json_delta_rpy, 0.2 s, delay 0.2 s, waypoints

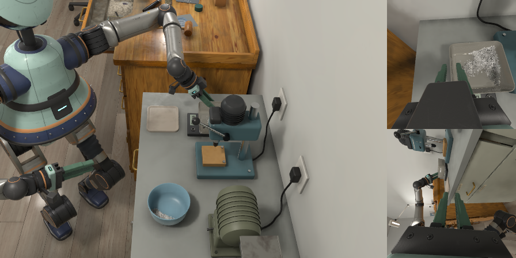R 392 -74 56, 21 95 -22, -3 -21 -98, 16. L 485 437 56, 47 44 -77, 72 -69 4, 24. Camera 1090 -424 1075, -42 52 -74, 73 68 7

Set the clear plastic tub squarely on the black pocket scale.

{"right": {"position": {"x": 0.0, "y": 0.7, "z": -0.4}}, "left": {"position": {"x": -13.1, "y": -12.4, "z": 21.3}, "rotation": {"roll": -0.1, "pitch": 0.1, "yaw": -0.5}}}
